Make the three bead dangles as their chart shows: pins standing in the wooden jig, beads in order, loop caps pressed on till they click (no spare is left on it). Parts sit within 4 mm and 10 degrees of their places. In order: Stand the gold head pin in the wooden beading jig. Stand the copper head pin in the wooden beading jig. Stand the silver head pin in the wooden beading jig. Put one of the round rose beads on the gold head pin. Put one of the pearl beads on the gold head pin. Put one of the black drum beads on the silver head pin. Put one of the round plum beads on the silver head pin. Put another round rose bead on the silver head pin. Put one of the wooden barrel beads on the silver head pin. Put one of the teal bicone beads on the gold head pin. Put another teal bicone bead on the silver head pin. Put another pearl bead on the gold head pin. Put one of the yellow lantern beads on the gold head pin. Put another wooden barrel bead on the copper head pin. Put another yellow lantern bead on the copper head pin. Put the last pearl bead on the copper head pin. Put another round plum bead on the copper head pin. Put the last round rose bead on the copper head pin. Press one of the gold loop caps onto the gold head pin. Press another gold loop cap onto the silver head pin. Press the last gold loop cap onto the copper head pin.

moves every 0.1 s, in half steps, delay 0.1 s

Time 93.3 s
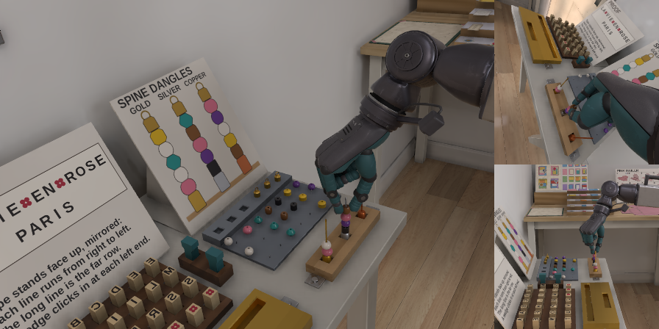C530 R527603391506600497400506493000t516539621i516562622m507533571r492529565l483531557e570555383

Ri500501500r499500500l500500499
R501502502t500499499r499500500l501500500
Ri500501500r500500501l501500500
R501498502t500497500i500503500r501500500
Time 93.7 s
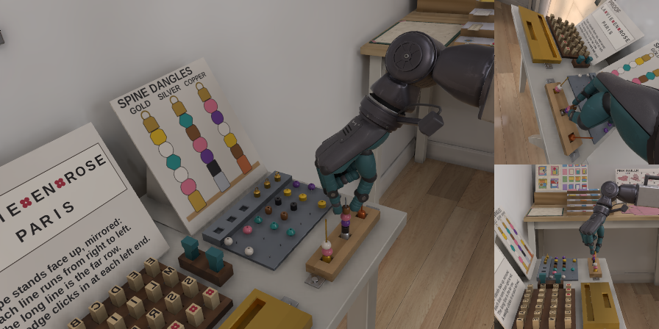C530 R527603391506600497400506493000t515537622i516563622m507533571r492529565l483531557e570555383

R501492502t500492500i499508500m500501503r500500503l500500502
R501486502t500490501i499509501m500499507r500499505l500500508
R501474502t500491500m500502510r499502510l500500506
R500462503m500501505l500501509
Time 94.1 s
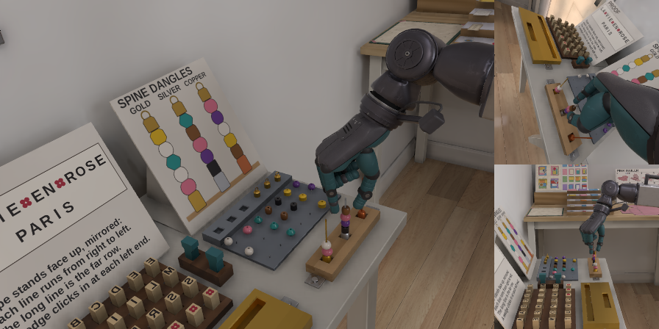C530 R527601391506600497400506493008t515529622i515570623m507532576r492529569l483531561e570553383

R500458503t500498500i500500499m500501503
R501464502i500499500m500501503r499501503l499501506
R501476502i500498500l500501502
Rm500501503r500500501l500501502
